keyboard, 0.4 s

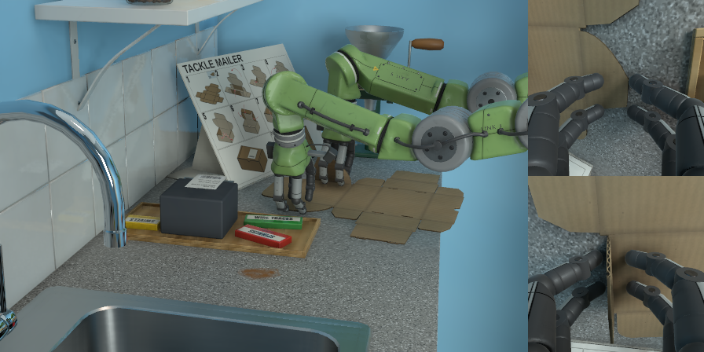R 167 516 1631, -6 100 1, -36 -1 -93, 21, tips 18 -20 147, 18 17 144, -18 18 146, -18 -20 147. L 73 511 1455, 12 94 32, -34 34 -88, 24, tips 19 20 147, 18 -20 146, -18 -20 147, -18 20 147. Base. Camera 532, 0 30 95, 100 -1 0

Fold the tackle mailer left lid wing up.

R> z11 index 0 4 2 middle 0 2 0 L> d4 w11 x1
